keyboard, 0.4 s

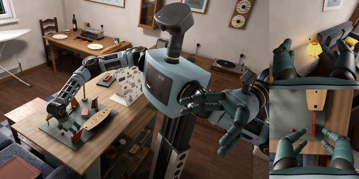R -292 804 785, 17 93 32, 89 0 -46, 40, tips 19 -28 131, 19 28 131, -19 28 131, -19 -28 131. L 177 279 313, -87 33 -37, -40 -2 91, 112, tips 19 66 131, 19 -66 131, -19 -66 131, -19 66 131. Base. Camera 924, 5 54 84, 100 -8 0

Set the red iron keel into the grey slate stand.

R> d2 f5 w2 e1
